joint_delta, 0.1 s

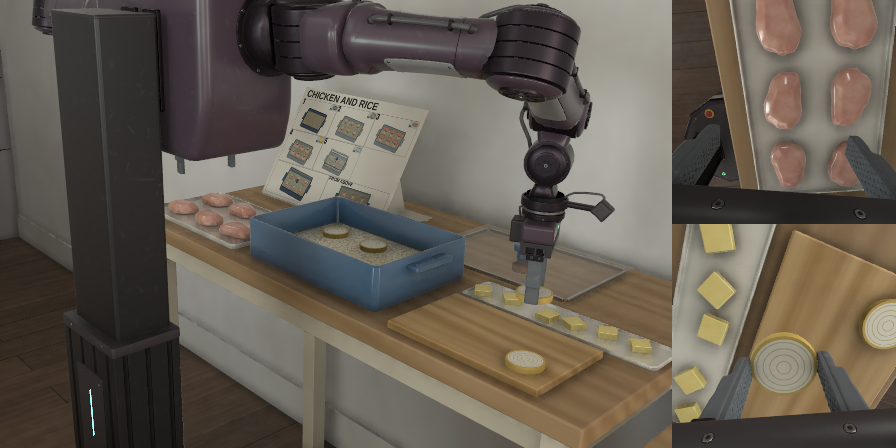R joints 97 81 -118 106 -69 -5 0, 385 -412 89, 0 0 -100, -91 -42 0, 56. L joints 104 95 -115 123 -81 -7 18, 322 397 141, 1 0 -100, 98 -18 1, 110. Torso joints 857. Base. Camera -621 -1003 560, 66 68 -31, 73 -69 2

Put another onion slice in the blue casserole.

R503446531544464503597497 L500499500499500501500500 B500500500
